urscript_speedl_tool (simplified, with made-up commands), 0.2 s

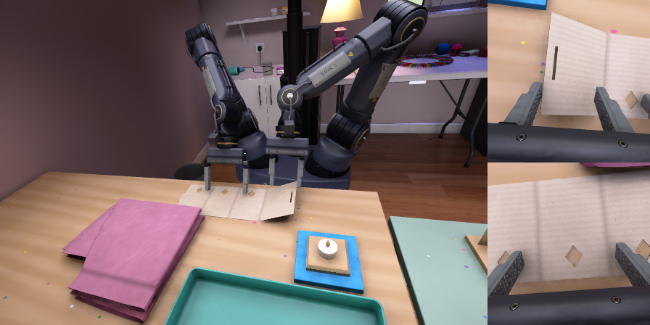R -108 446 579, -13 86 -49, -97 0 25, 109. L 66 410 533, -15 86 -48, -97 -4 24, 62. Base. Camera 463, -6 53 85, 99 12 0

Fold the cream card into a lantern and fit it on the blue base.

right: speedl(in_tool([0.000, 0.000, 0.000, 0.00, 0.00, 0.00]), a=5)
right: rq_move(0)
left: speedl(in_tool([0.026, 0.058, -0.044, -0.23, 0.01, -0.13]), a=5)
left: rq_move(116)
set_base([0.000, 0.000, 0.00])
